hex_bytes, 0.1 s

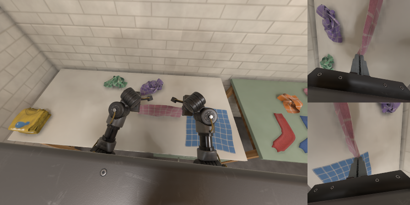R 190 625 362, 3 92 39, 9 -39 92, 2. L -98 626 388, 3 92 39, -9 39 -91, 2. Base. Head 6 57. Camera 1598, 0 84 54, 100 0 0

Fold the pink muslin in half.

800800800800800800FFF800800800800800800FFF800800800800800
